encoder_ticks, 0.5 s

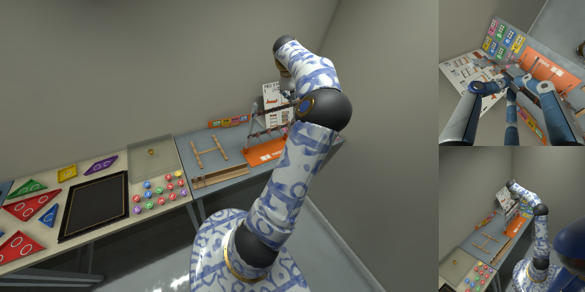R joints 62 33 45 68 -52 77 -108, 479 -428 352, 1 -52 -85, -1 85 -52, 9, tips 0 -11 145, 12 6 146, -13 7 146. Torso joints 536. Base. Head -22 48. Camera 13 121 738, 62 -25 -74, -38 -93 0
2754,2422,2562,2818,1454,2924,819,9,0,-11,145,12,6,146,-13,7,146,536,0,0,2048,1797,2595

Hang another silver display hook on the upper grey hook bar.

2747,2425,2559,2812,1448,2916,832,0,0,-9,144,3,3,142,-5,5,142,536,0,0,2048,1798,2595
